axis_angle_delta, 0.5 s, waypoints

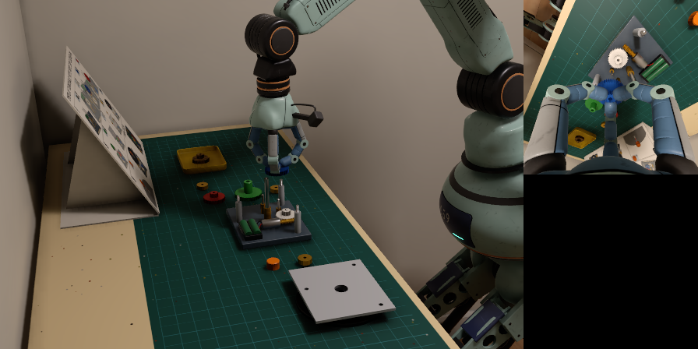R 481 122 106, -2 -1 -100, 98 18 -2, 10, tips 0 -13 131, 11 6 131, -11 6 132. Base. Camera 779 1306 621, -20 -90 -40, -97 23 -3

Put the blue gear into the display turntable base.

position: -0.1 0.3 -4.9; rotation: 0.14 -0.24 0.96 1.9; gripper: 0.0; thumb: 0.0 0.6 -0.4; index: -0.8 -0.4 -0.6; middle: 0.8 -0.5 -0.5
base: 0.0 0.0 0.0
